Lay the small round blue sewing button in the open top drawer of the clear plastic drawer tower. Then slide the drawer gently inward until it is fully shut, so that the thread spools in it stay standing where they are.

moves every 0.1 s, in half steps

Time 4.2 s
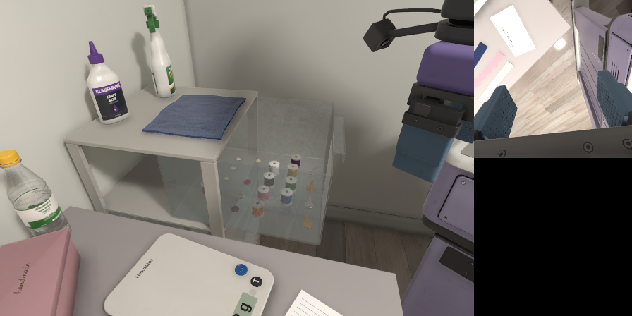C534 R550543314499600500578501563094e607410341

R502498499
R496502501
R488508501500498500491
R473518504500496500500
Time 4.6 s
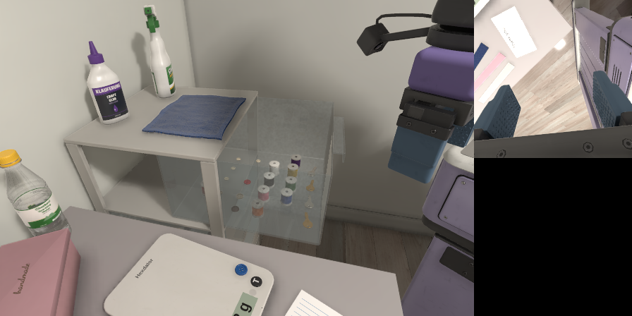C534 R547544314499600500577501564085e606411341

R454530508500494500490
R436542511500492500500
R423548513500492500489
R417552515500490500500
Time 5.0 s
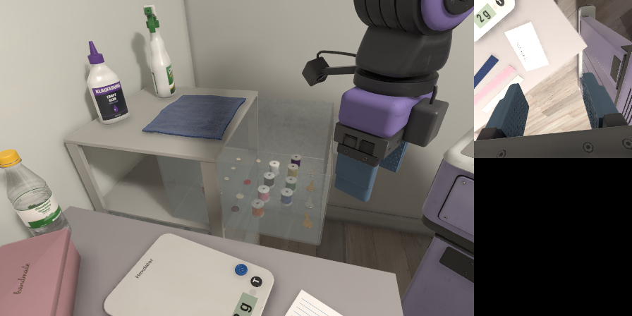C534 R532554316500600500573500568064e593420340

R416554513500490500490
R416556513500490500500
R416554513500490503491
R417556515500490503500
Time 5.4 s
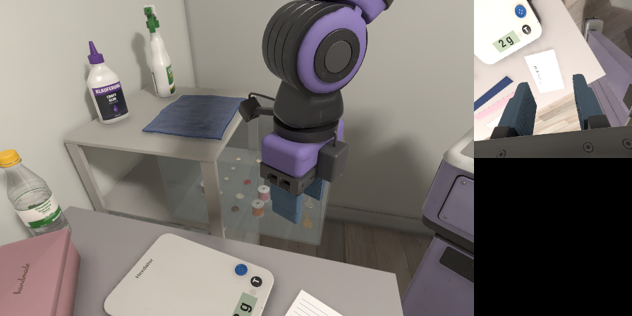C534 R513567320500600500568500574045e577434341

R419558513500490500493
R424564514500492500500
R435574509498492501497
R453580506
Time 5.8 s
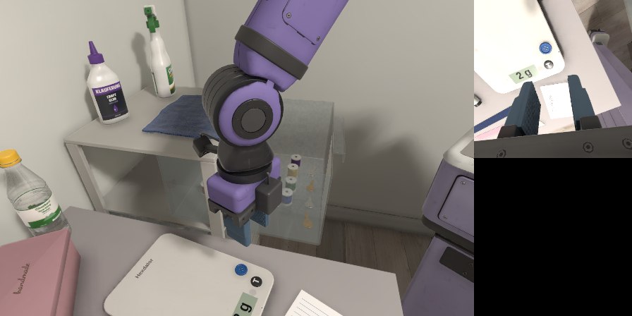C534 R498580322501600500563500578035e563452343

R471578504501496502500
R485566503
R494554502
R500536500
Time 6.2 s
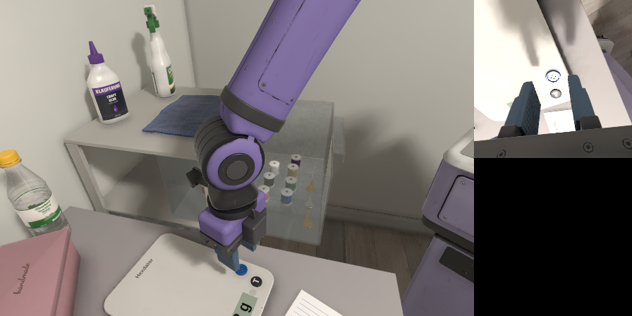C534 R493597323500600500562499579035e557465342

R502522499
R502510499
hold
hold
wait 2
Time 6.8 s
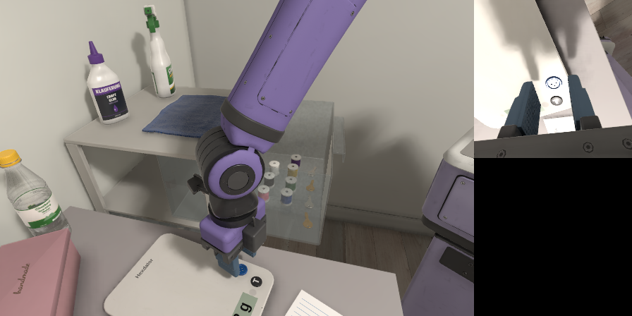C534 R493599323500600500562500579035e556468341

hold
R504494499
hold
R504496499
hold
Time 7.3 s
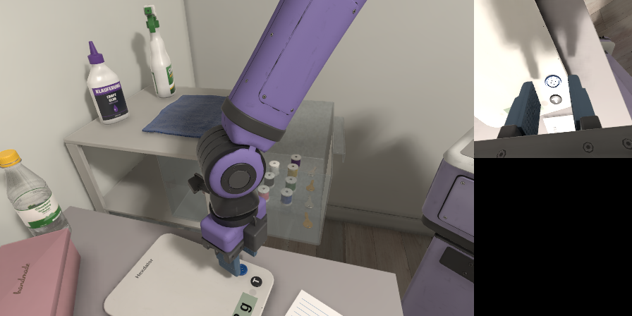C534 R494599323500600500562500579035e556468341

hold
R502498499
R502502499
R502506499498498501500
R502508499
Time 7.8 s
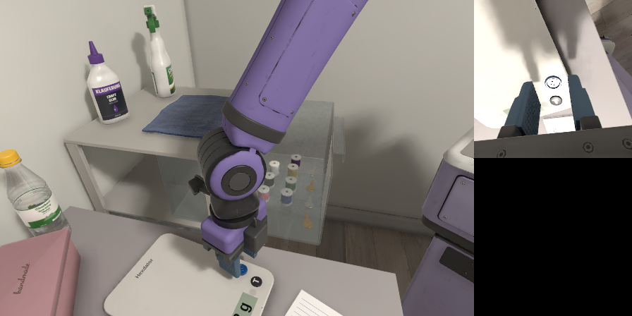C534 R494600323500600500561500579035e556468341

R503508500500500500500
R503508500
R503508500
R502508499
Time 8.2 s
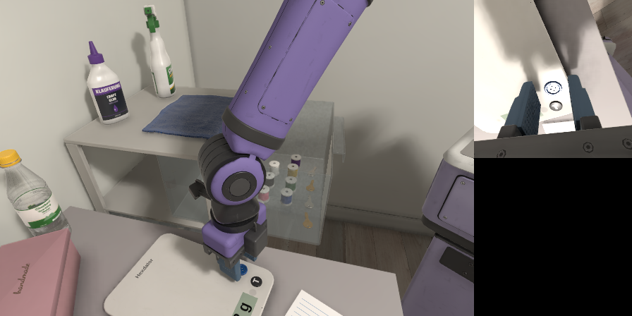C534 R494603323500600500561500579035e555470341

R502508499
R503508500
R503508500
R502506499
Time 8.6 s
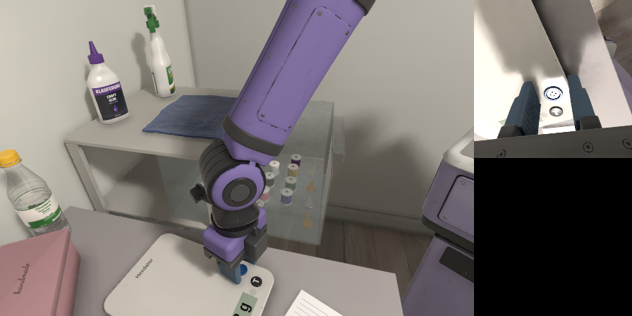C534 R494605323500600500561500579035e554472341

R502504499
R502502499
R503498500
hold
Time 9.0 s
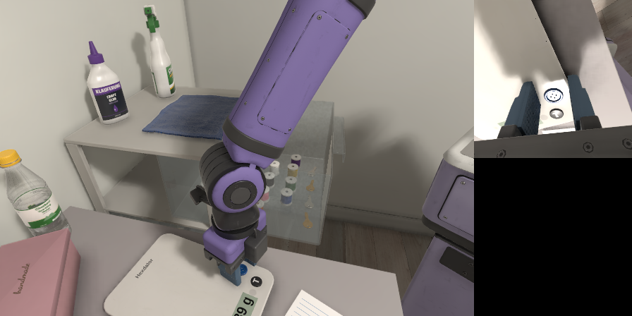C534 R494605323500600500561500579035e554472341

hold
hold
hold
hold
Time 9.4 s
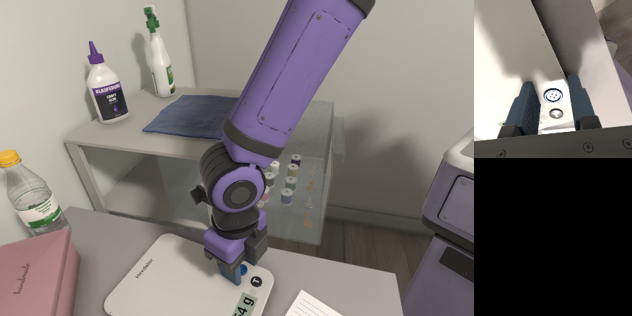C534 R494605323500600500561500579035e554472341

R502496499
R502496499500500500480
hold
hold
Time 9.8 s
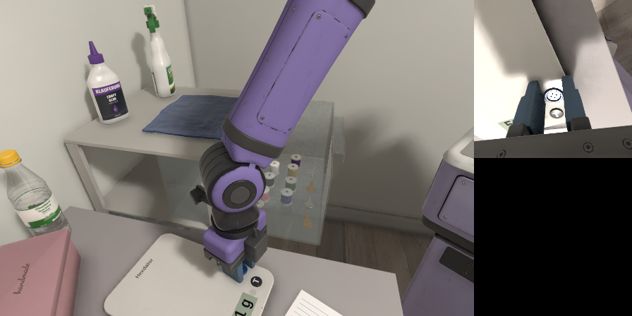C534 R494605323500600500561500579021e554472341

hold
hold
R503496500500500500493
hold
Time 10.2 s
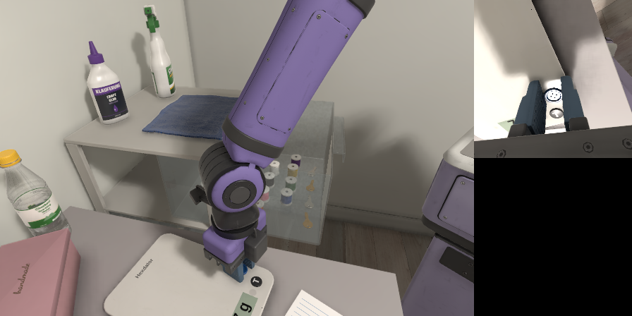C534 R494605323500600500561500579021e554472341

hold
hold
R502486499
R503474500500498500500
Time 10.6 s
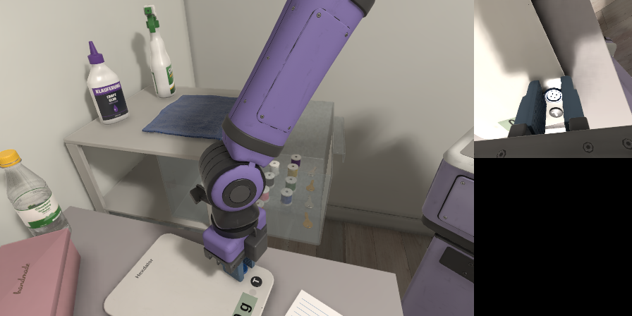C534 R494604323500600500561500579021e554472341

R504466502500492500500
R506460505500486500500
R507448510498478501500
R509442513498470501500
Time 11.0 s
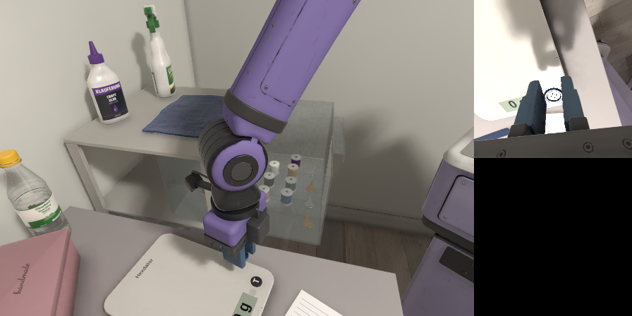C534 R494596324500600499552501585021e557464344

R510438515500468500500
R509434516501466502500
R510432517500464503500
R512436521498464501500
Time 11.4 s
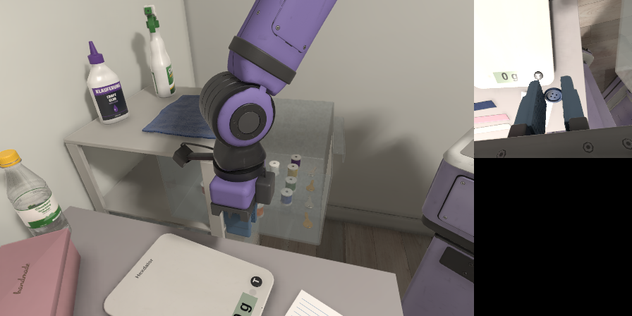C534 R496584327499600499532501595021e561453351

R516446526500464500500
R520456535500464500500
R525468546500466500500
R529480558498466501500
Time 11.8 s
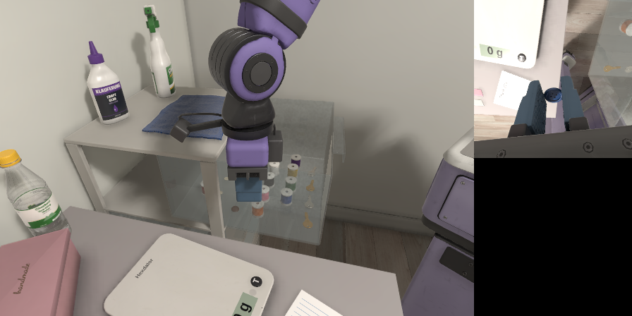C534 R499573334499600499504501600021e565444361

R533490565498464501500
R537496569500464500500
R537498569500466500500
R536496572498466501500
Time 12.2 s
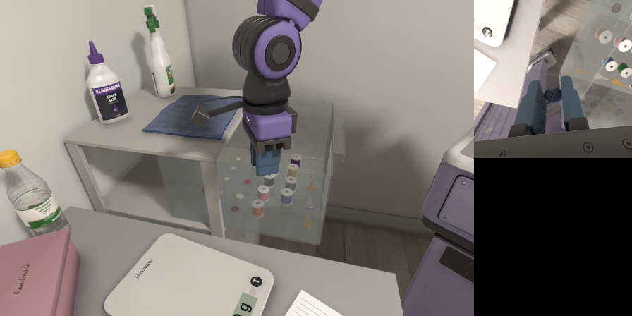C534 R507572351499600498474502597021e568439374

R536498572498464501500
R536498572500464500500
R535498571501466502500
R537500569500466503500
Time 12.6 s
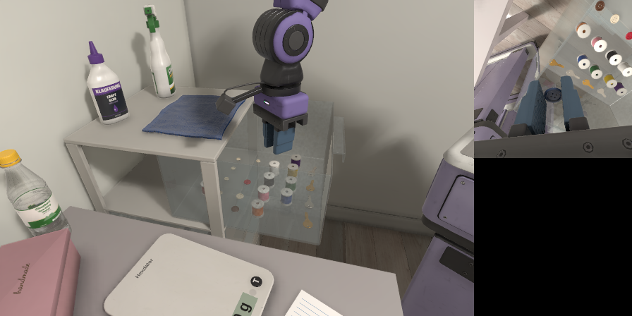C534 R515571367498600497449502586021e572436388

R535506563500466500500
R529516555500466500500
R517538534500468500500
R510558517498470501500
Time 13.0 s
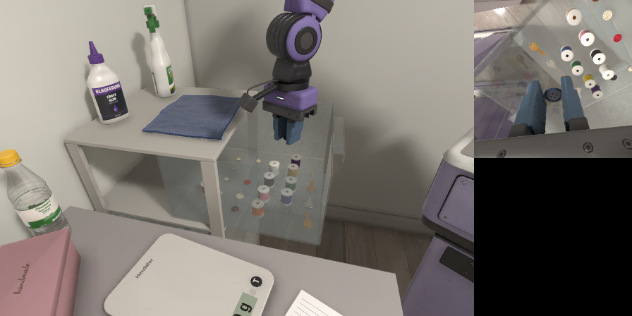C534 R521576379499600496428502570021e573438399

R503564505500474503500
R503564500501478502500
R501574494500486500500
R501586494
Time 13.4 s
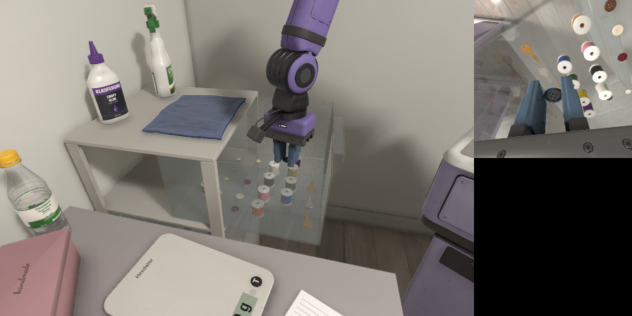C534 R521589379499600496418501557021e565449400

R501596494
R501598494501500502500
R499592496
R499582496
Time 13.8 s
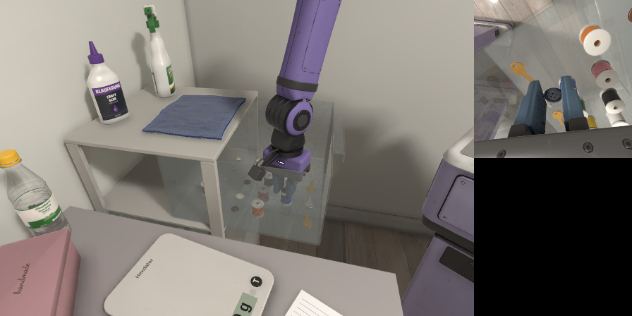C534 R521613378499600496418501557021e555466395

R500568497
R500552497
R502532499
R502518499
